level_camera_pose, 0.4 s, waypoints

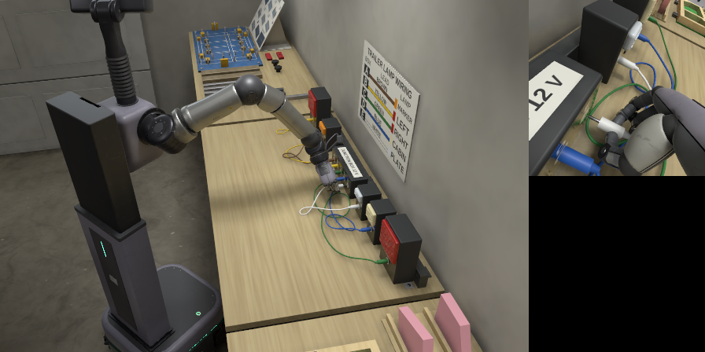R 215 994 1290, 41 90 17, 7 15 -99, 2, tips 14 28 89, 16 47 91, 5 38 51, -9 37 46. Base. Camera 1845, -2 59 81, 100 4 0
R554748572541590517507515401002t500500500i500500500m500500500r500500500 B500500500

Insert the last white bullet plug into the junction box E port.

R556749573541590517507515401000t502510496i502490494
